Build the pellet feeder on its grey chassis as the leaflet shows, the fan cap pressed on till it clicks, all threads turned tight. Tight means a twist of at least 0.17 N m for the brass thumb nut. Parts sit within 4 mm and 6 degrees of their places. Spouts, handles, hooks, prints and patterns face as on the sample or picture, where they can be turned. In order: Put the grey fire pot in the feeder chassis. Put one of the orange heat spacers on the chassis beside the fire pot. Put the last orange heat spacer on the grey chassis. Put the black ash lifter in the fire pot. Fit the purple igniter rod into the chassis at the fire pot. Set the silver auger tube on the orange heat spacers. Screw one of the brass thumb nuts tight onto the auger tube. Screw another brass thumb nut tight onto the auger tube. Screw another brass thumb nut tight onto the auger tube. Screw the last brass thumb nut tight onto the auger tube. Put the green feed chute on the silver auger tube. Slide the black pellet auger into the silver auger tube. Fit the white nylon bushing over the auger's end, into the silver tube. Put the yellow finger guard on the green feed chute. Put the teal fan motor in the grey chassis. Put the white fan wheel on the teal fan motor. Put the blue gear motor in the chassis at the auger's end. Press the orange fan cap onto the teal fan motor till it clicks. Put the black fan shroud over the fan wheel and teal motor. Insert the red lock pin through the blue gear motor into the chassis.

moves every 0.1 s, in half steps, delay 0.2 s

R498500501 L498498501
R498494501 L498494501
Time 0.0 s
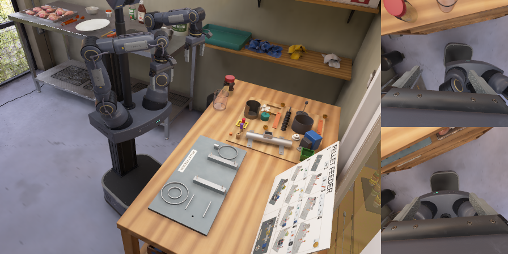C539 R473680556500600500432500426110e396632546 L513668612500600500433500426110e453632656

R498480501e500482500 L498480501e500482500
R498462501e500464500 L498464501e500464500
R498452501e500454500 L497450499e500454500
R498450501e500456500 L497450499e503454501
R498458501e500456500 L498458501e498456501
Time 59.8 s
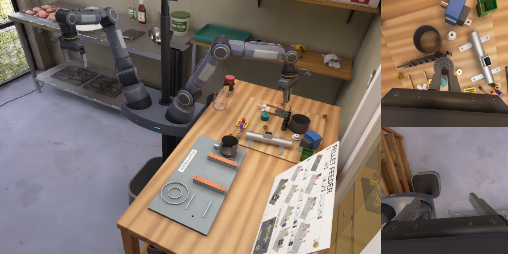C539 R361667578500600500410500544110e390628647 L626684535515598488427503432014e542626555

L404494432497546504500
L404492430497546504500
L404492430496546505500
L407494433496546505500
L408494435495544503500
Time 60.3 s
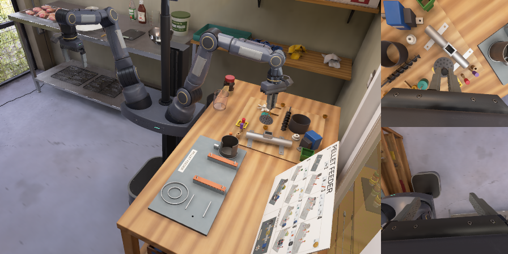C539 R361667578500600500410500544110e390628647 L602682517506598483406500466014e530621563

L406492431494546501500
L407492433491544500500
L404496432491546500500
L405498434491546500500
L408502435491544500500
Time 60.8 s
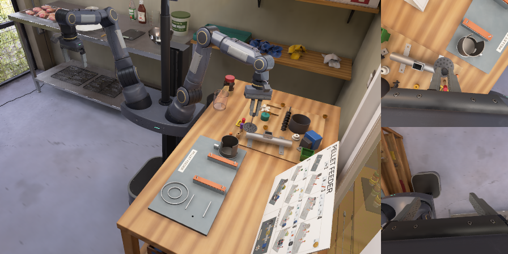C539 R361667578500600500410500544110e390628647 L578681499496597477400498506014e527620569

L415506438491542500500
L431506451491534500500
L447504463493524499500
L474502482496512500500
L493500495
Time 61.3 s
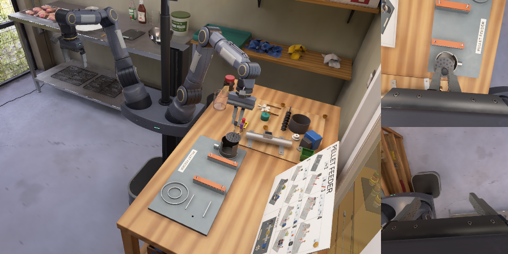C539 R361667577500600500410500544110e390628647 L557683484488596473409500541014e529620569

L501498502
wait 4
L504500503
hold
hold
hold
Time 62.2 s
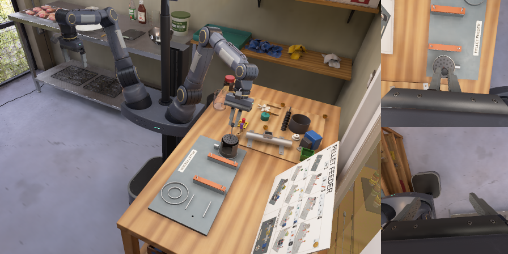C539 R361667578500600500410500544110e390628647 L555683482487595472410500544014e529620569

L500508504500502500500
L498522505498504501500
L498536505
L501544502
L501550502
